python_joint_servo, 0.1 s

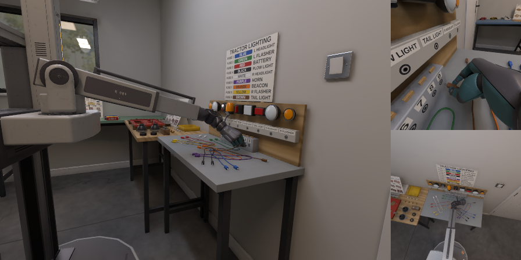R joints -17 76 209 -53 -54 133, 850 114 823, 62 13 -77, 21 -98 0, 0, tips 17 39 122, 16 60 122, 7 33 70, -8 29 64, -17 31 56. Torso joints 634. Base. Camera 365 -831 1074, 23 96 -17, 97 -23 2
arm.servo_j([-0.292, 1.328, 0.209, -0.921, -0.934, 2.316])
arm.gripper.move(0.000)
arm.move_thumb(0.017, 0.039, 0.122)
arm.move_index(0.016, 0.060, 0.122)
arm.move_middle(0.007, 0.033, 0.070)
arm.move_ring(-0.008, 0.029, 0.064)
arm.move_little(-0.017, 0.031, 0.056)
torso.move(0.634)
base.move(0.000, 0.000, 0.000)

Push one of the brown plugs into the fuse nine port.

arm.servo_j([-0.292, 1.328, 0.209, -0.922, -0.934, 2.318])
arm.move_thumb(0.019, 0.049, 0.118)
arm.move_index(0.017, 0.051, 0.119)
arm.move_middle(0.007, 0.033, 0.069)
arm.move_ring(-0.008, 0.029, 0.063)
arm.move_little(-0.017, 0.031, 0.055)
